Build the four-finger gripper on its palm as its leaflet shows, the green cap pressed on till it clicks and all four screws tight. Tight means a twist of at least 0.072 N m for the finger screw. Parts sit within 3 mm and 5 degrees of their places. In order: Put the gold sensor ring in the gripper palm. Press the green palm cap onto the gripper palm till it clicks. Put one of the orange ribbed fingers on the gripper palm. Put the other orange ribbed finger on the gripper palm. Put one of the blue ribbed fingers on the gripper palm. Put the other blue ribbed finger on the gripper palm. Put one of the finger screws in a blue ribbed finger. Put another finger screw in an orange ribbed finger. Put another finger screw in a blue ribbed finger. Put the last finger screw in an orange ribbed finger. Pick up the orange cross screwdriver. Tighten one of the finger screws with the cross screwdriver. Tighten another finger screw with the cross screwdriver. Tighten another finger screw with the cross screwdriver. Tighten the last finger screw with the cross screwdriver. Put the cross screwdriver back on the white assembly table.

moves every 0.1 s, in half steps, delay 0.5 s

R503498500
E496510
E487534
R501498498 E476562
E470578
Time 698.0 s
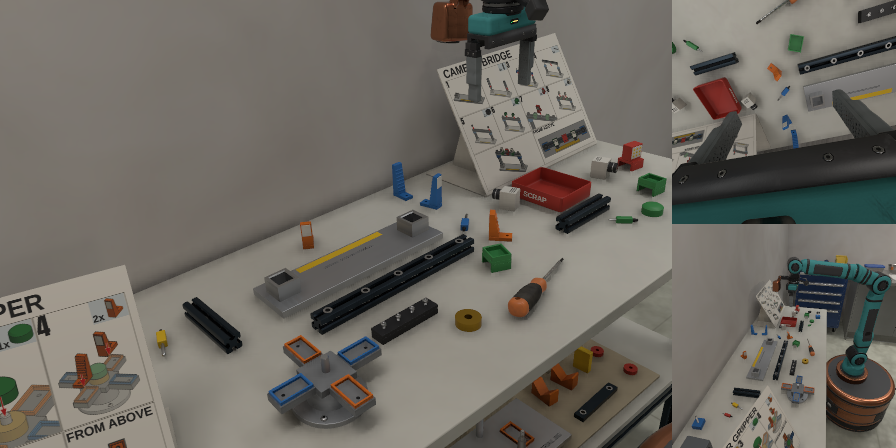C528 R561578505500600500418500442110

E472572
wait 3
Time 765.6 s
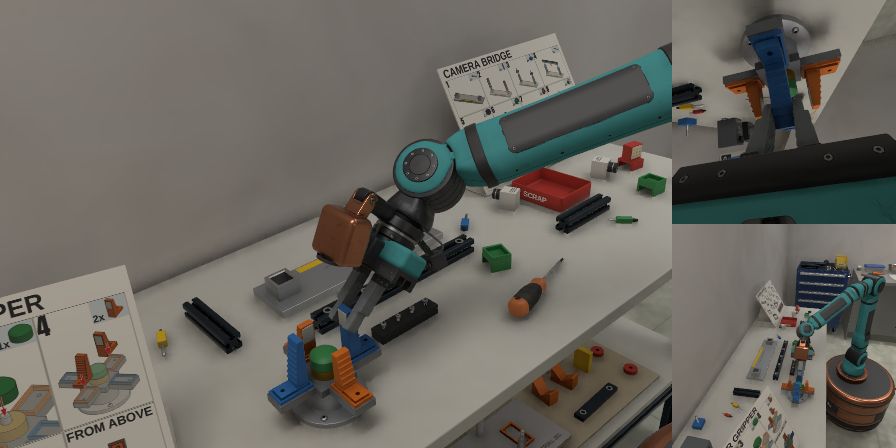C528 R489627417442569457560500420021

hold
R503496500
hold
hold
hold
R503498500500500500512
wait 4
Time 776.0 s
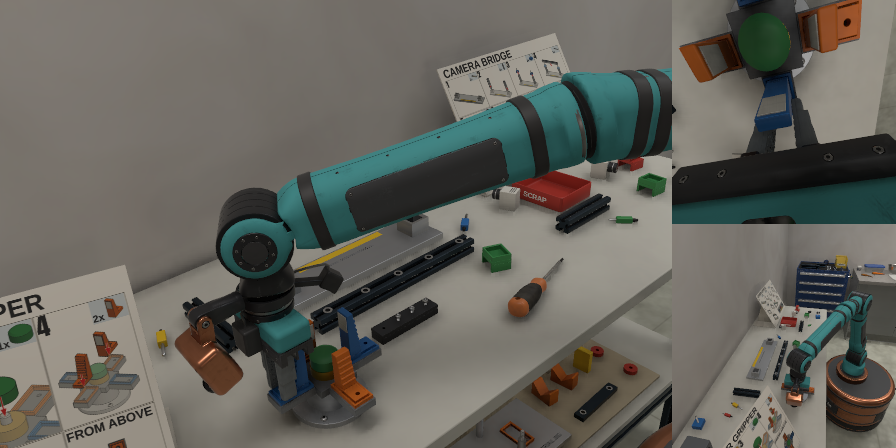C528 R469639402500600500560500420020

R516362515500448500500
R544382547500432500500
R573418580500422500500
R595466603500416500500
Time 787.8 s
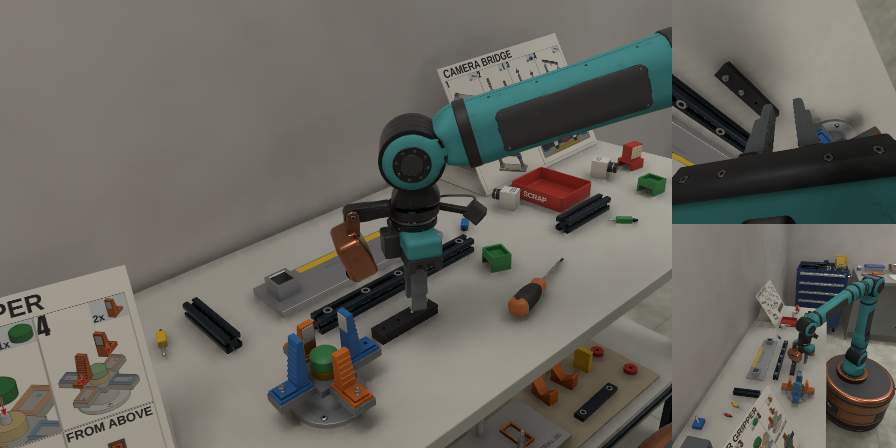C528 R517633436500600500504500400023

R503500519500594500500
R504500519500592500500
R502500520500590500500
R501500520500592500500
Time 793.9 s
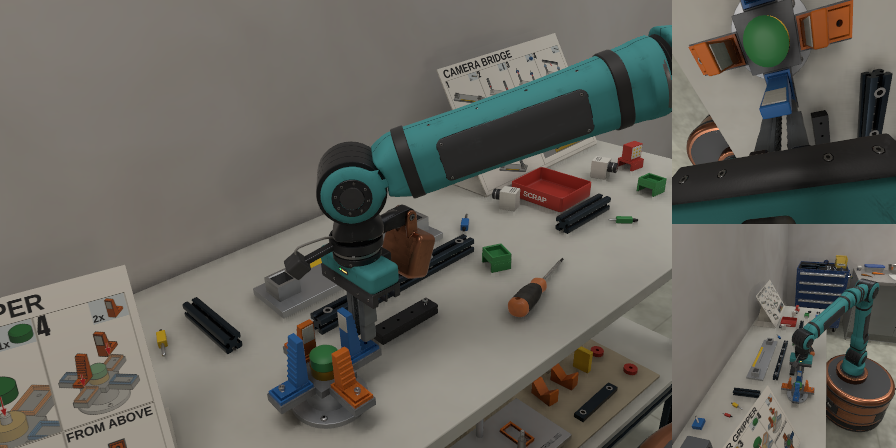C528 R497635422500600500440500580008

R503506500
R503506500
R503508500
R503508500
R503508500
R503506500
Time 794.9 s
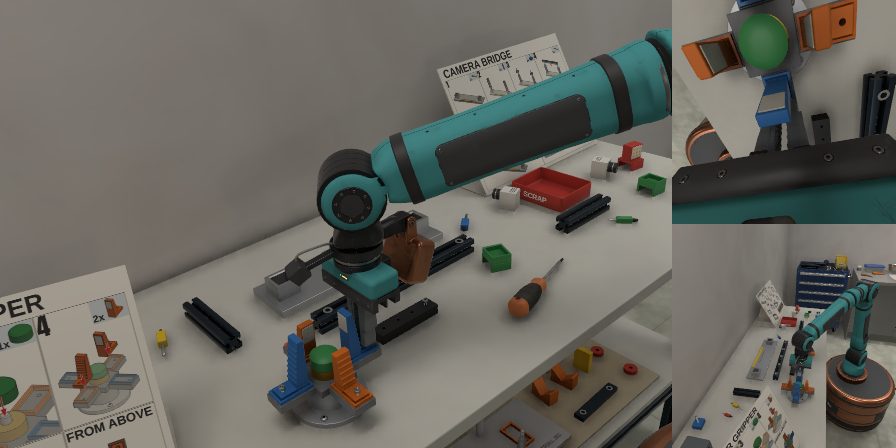C528 R497638422500600500440500580008

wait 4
R502496501500500500512
hold
hold
R503498500
hold
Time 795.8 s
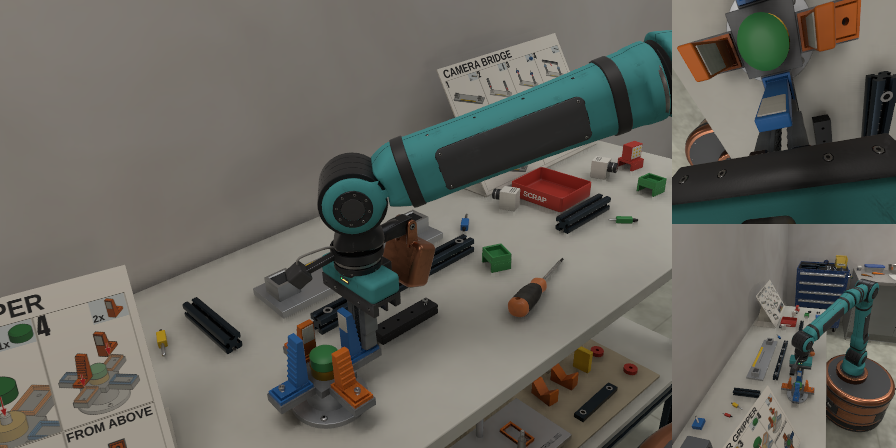C528 R497639422500600500440500580008

hold
hold
R504488501
R506478502
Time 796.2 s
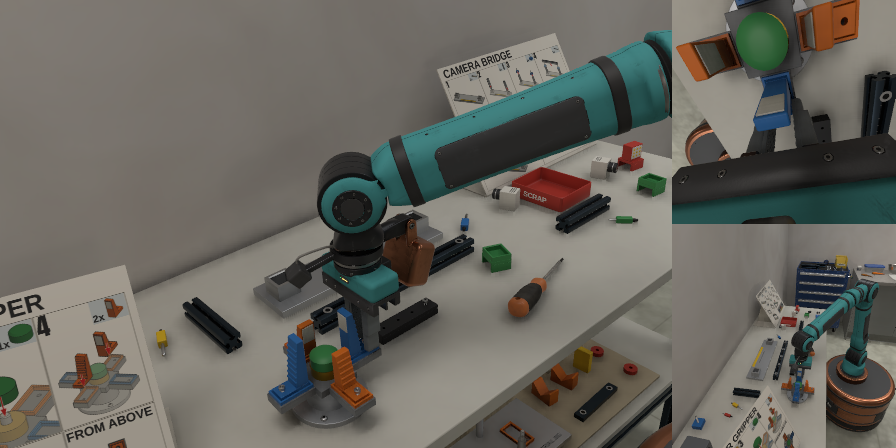C528 R497639423500600500440500580020

R508466503
R511460508500496500503
R524456525500482500500
R539458545500462500500
R549468561500440500500
R553484567500422500500
R553496569500410500500
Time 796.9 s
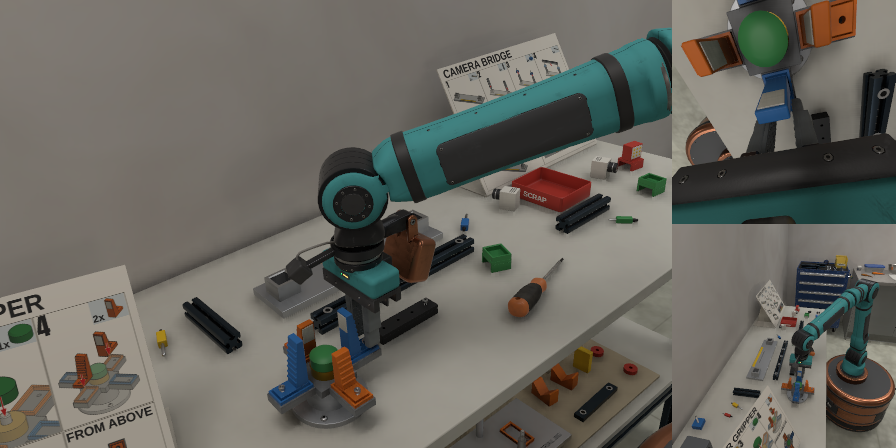C528 R497636423500600500440500580022

R552504566500404500500
R550506564501402502500
R549508562501402502500
R547510564501402502500
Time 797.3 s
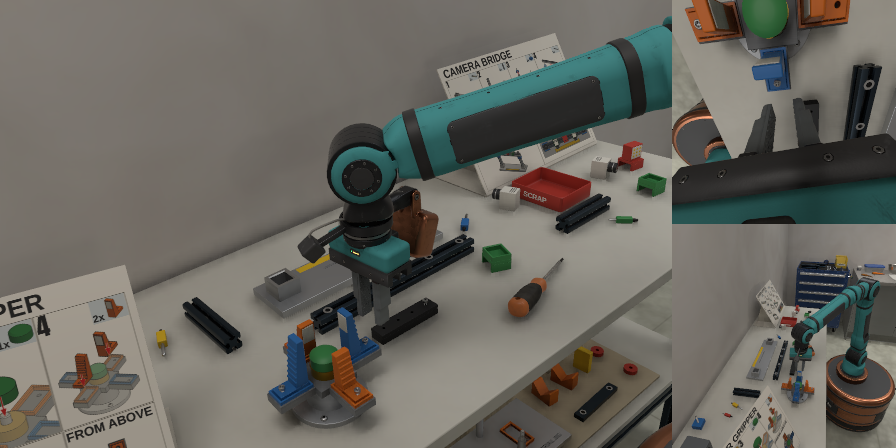C528 R503631430500600500425500566023

R548512564502402500500
R551514569502402500500
R552522569502404500500
R545536559500420500500
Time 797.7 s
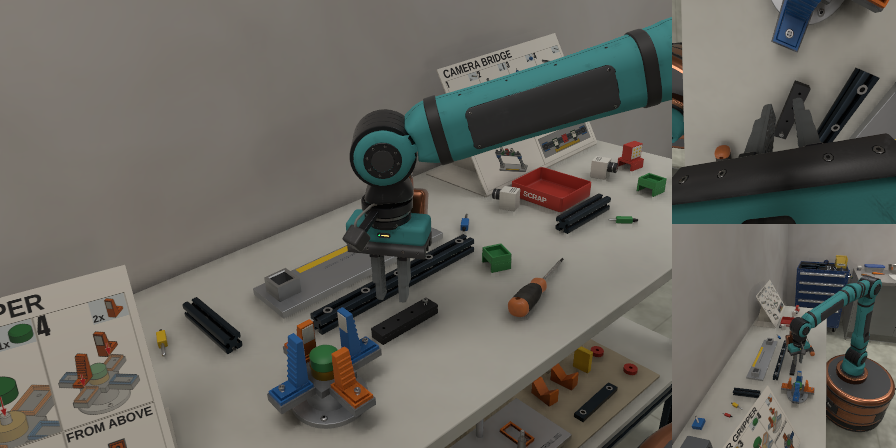C528 R510631440500600499402500521023

R534546544500442500500
R521538525500466500500
hold
hold
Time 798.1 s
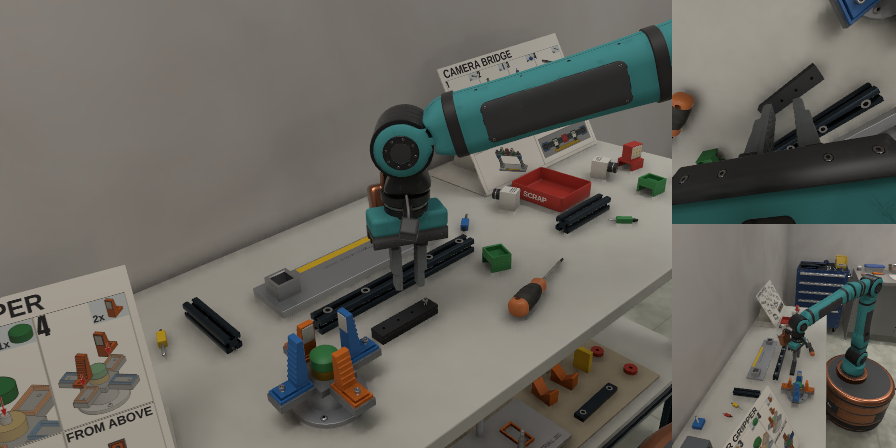C528 R517634450500600500405500469023

R504500501502498501500
hold
hold
R503518500
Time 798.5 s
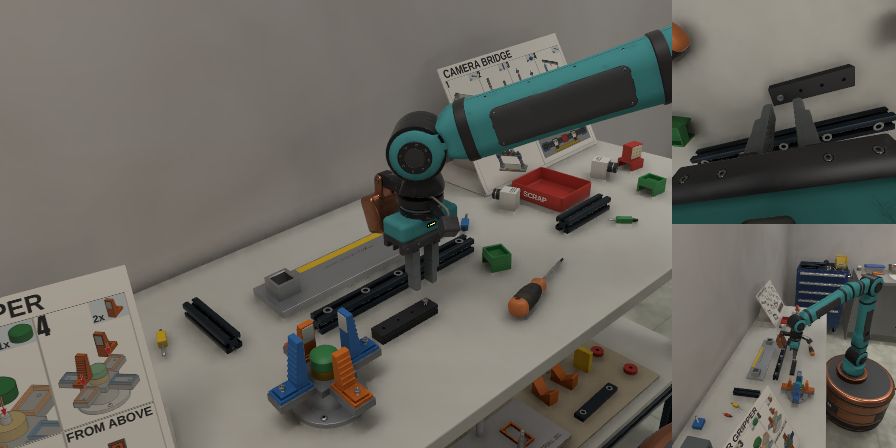C528 R522640457500600499419500441023

R503538500
R503548500
R503542500
hold
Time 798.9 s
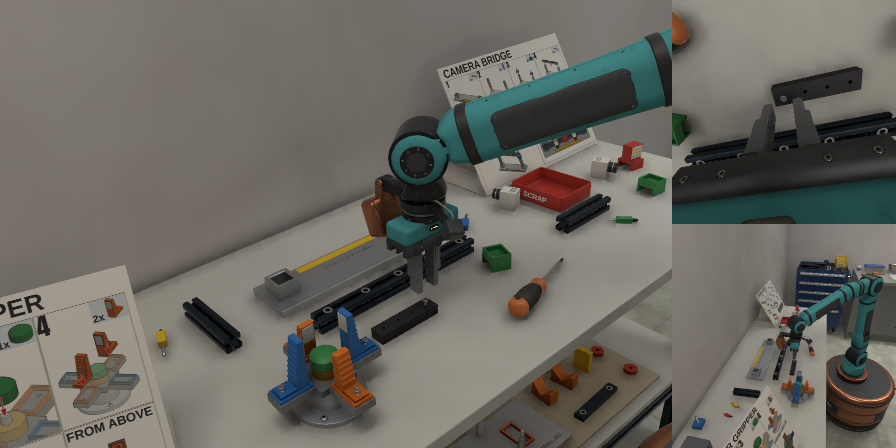C528 R522641457500600500420500440023

R503512500
hold
R501500498500500500477
hold
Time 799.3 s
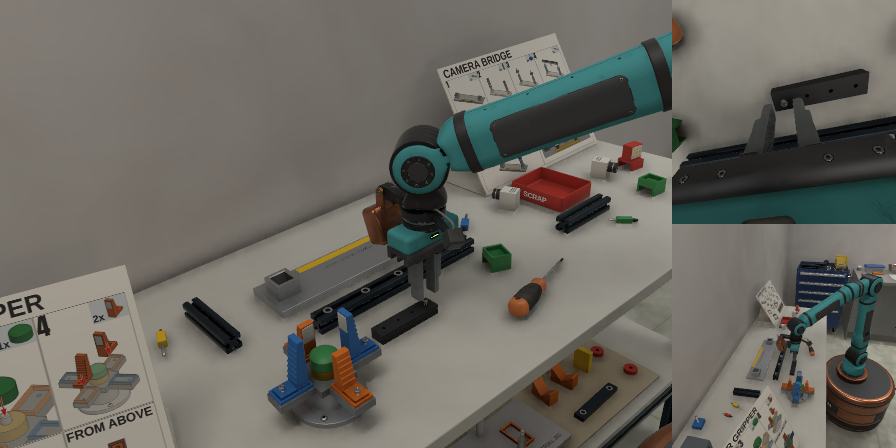C528 R522646457500600500420500440023

hold
R503496500
hold
hold
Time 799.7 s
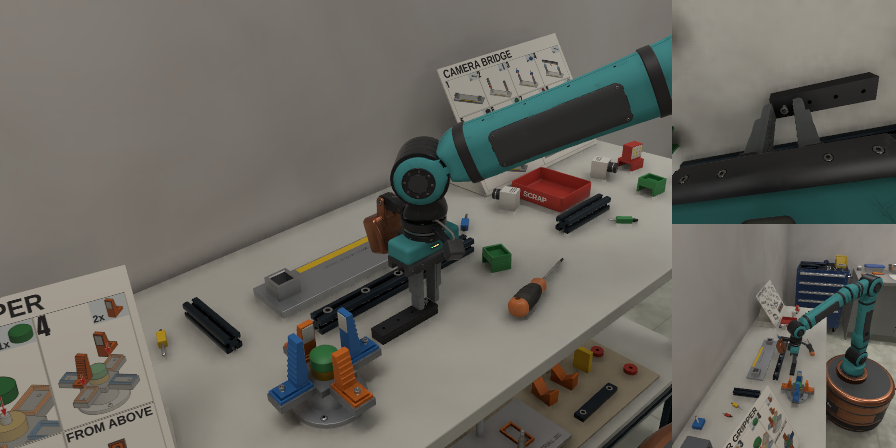C528 R522649457500600500420500440022

R503494500
R502490501
R502486501
R503482500
R503480500
R501472498
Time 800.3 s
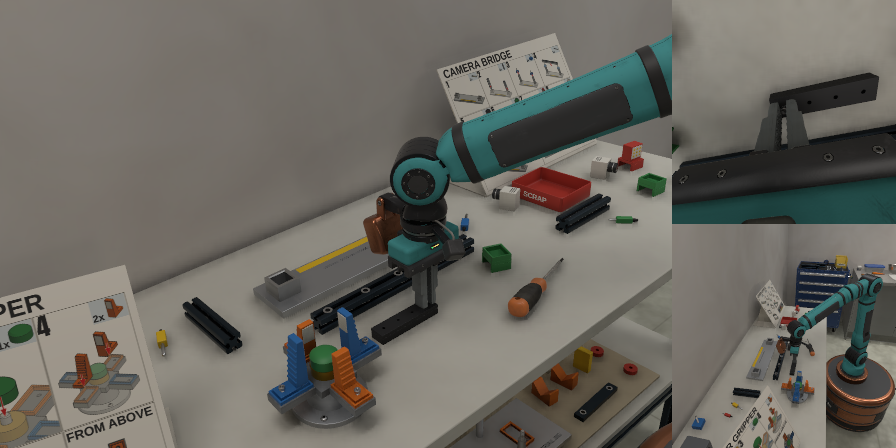C528 R522649457500600500420500440008

R494444495
R480416487
R441408465
R399420444
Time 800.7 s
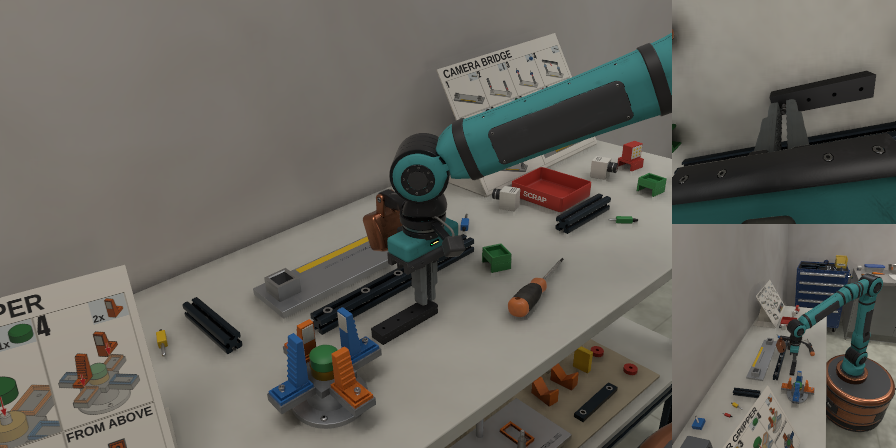C528 R522647457500600500420500440008

R363446426
R342466414
R336478409
R334484407
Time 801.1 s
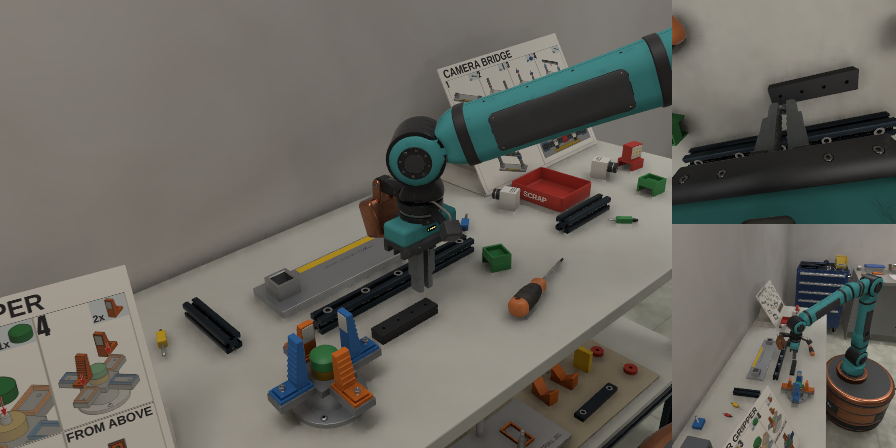C528 R519637456500600500420500440008

R346494409
R364506412
R408526426
R451542443
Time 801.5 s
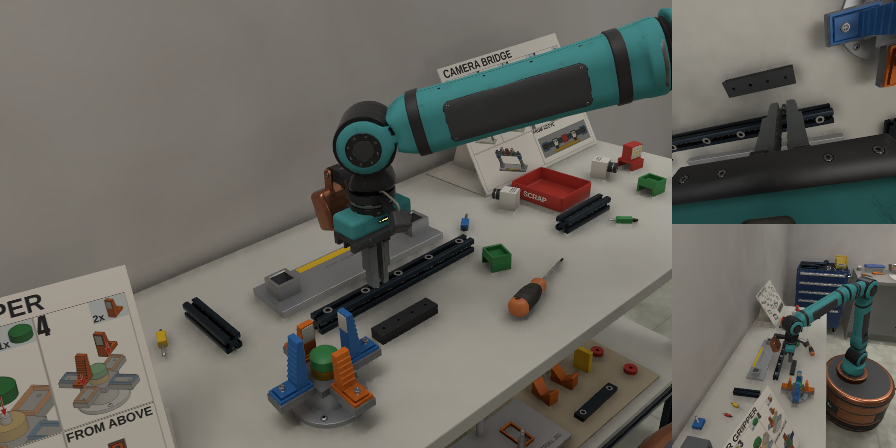C528 R497630444501600501420501440008

R483536462
hold
hold
R502502497
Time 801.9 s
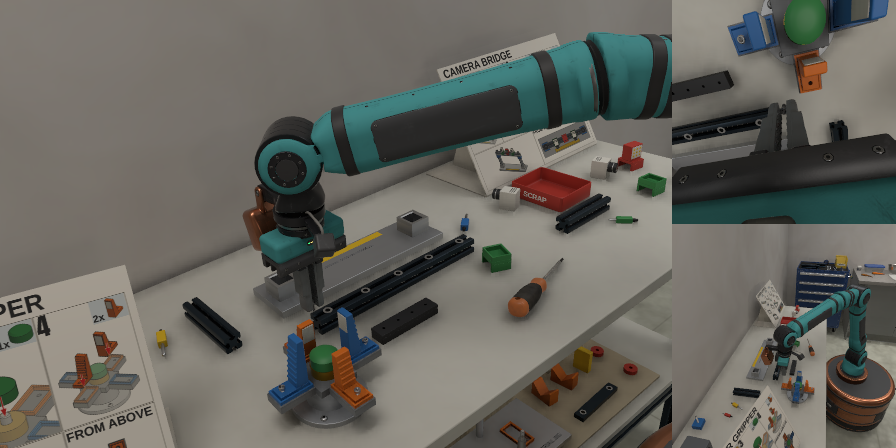C528 R475630430501600501420501440008

hold
R503498500
hold
R503500500
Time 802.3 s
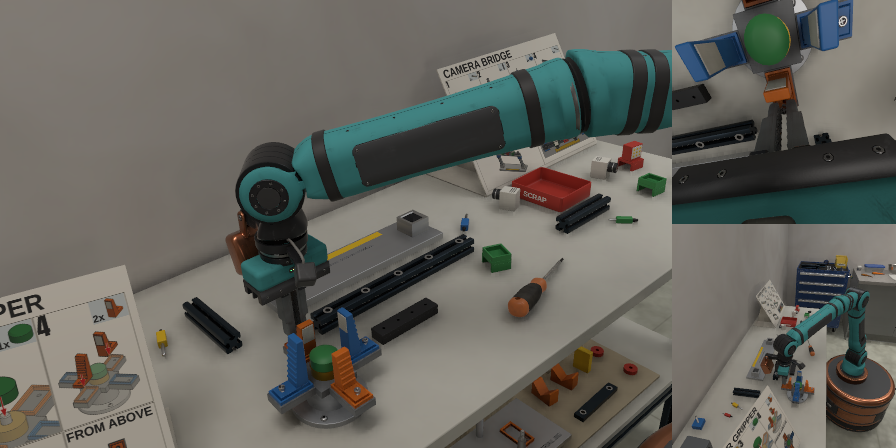C528 R472635426500600500420500440008

R503504500
R503508500
R503506500
R503506500
R503506500
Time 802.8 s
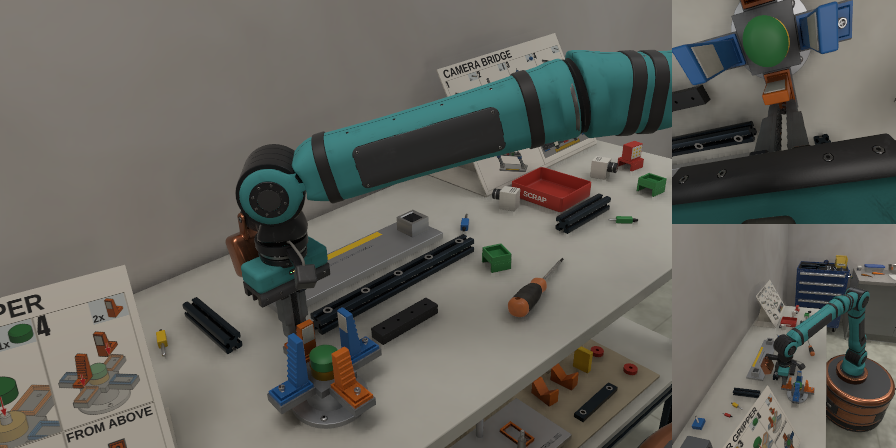C528 R472635426500600500420500440008

R501508498
R501508498
R501508498
R503508500
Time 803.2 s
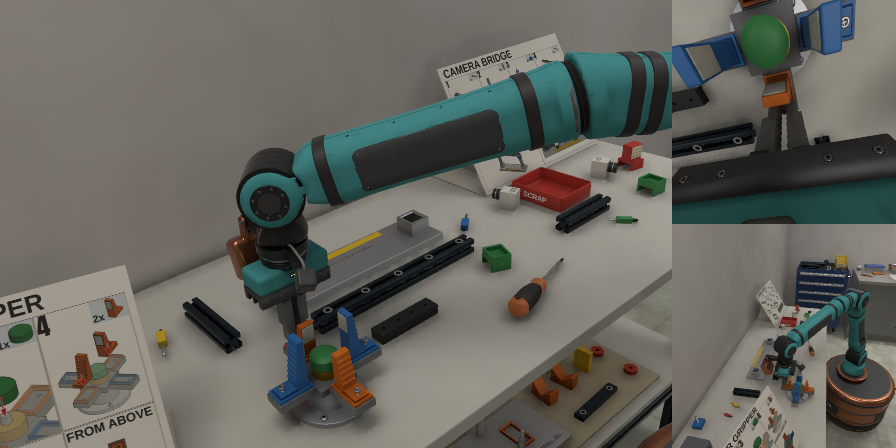C528 R472637426500600500420500440008

hold
hold
hold
R503500500500500500512
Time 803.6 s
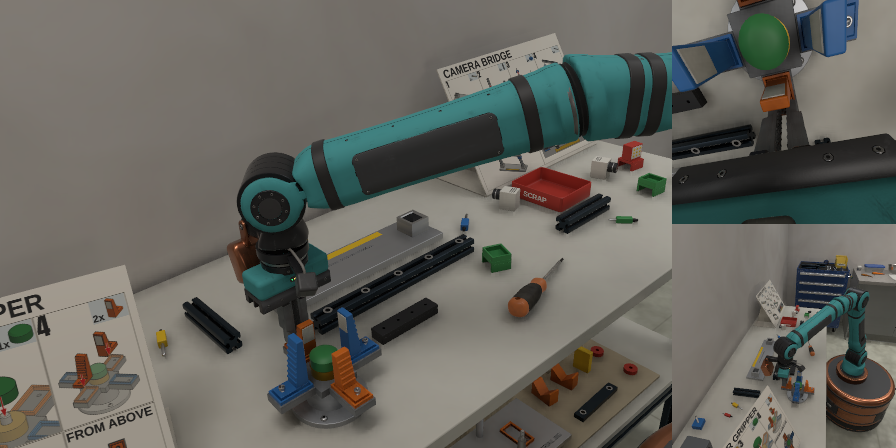C528 R472639426500600500420500440008

hold
hold
hold
hold
hold
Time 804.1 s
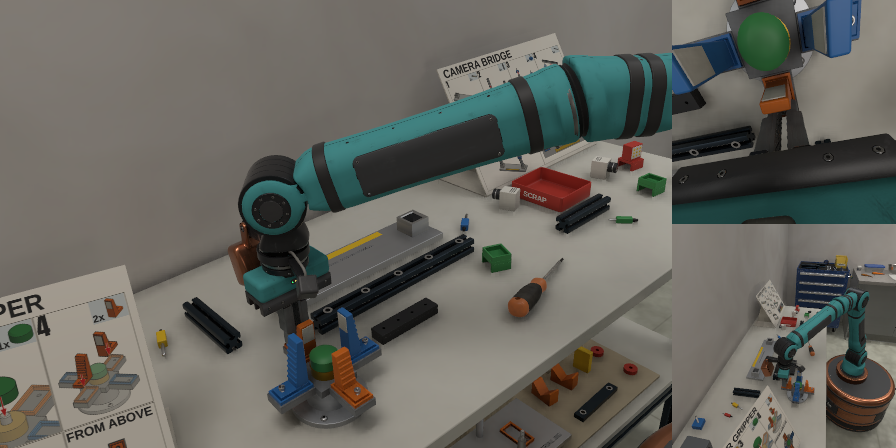C528 R472639426500600500420500440008

R502492501
R500482503
R498468506
R497454508500500500536
R497432508500492500500
R503410510500482500500
R537400518500464500500
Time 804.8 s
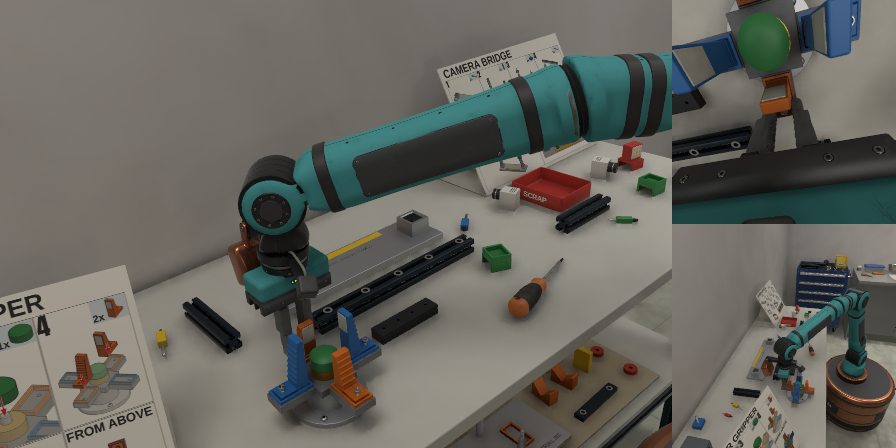C528 R472639426500600500420500440020

R579404530500448500500
R621434538500432500500
R646468544500422500500
R657496545500416500500
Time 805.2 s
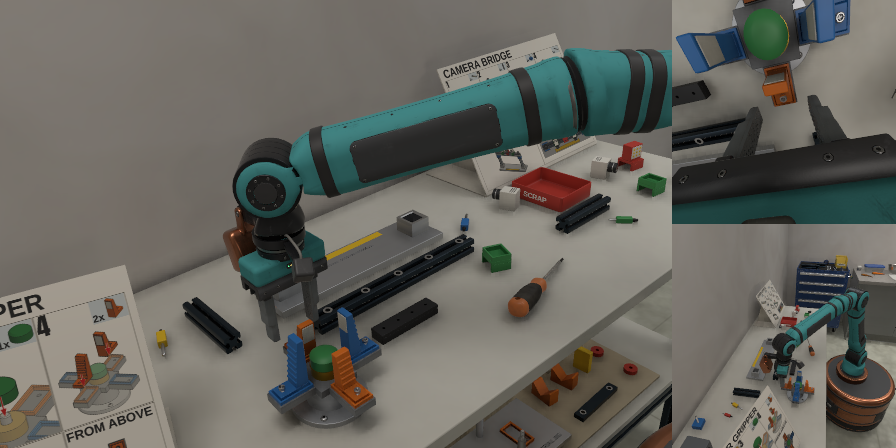C528 R472630427500600500422500437056

R660510545500412500500
R660514544500410500500
R657514542500410500500
R655516542500410500500
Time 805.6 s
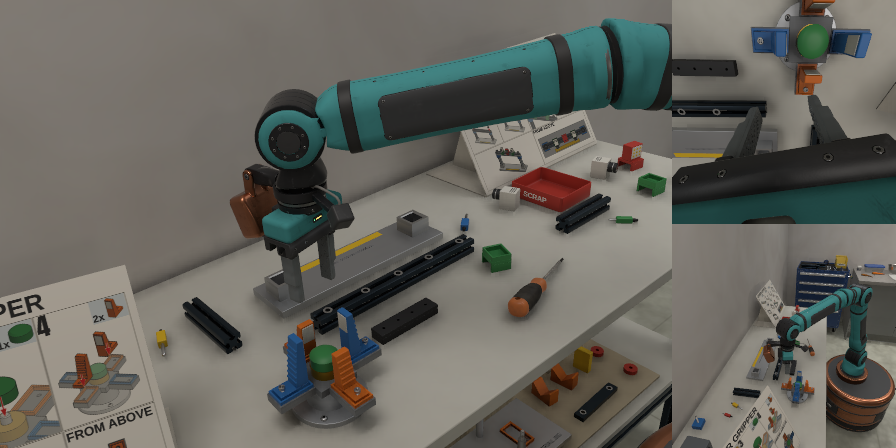C528 R486619432500600500446500416056

R655516541500410500500
R657516542500410500500
R661518544502410500500
R664524545502414499500
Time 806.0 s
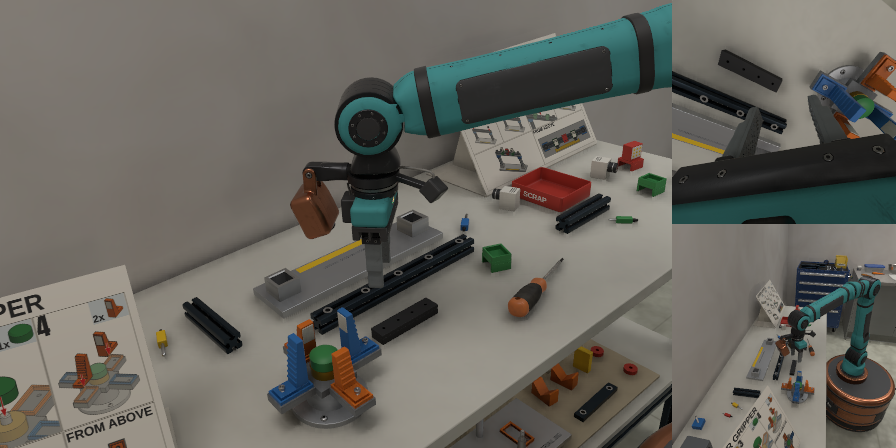C528 R510621439500600500490500400056

R659532544501420498500
R635552536501430498500
R605570528500442500500
R568578516500460500500
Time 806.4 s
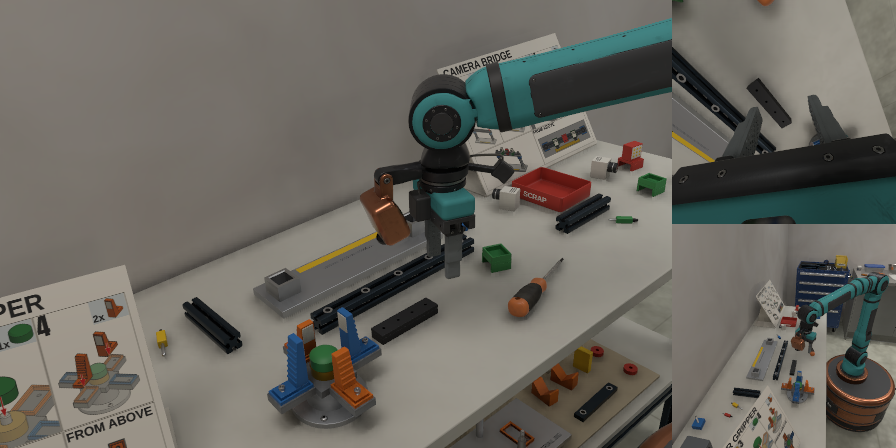C528 R534624446499600500538500407056

R537574509501476499500
R515552502501488499500
hold
hold
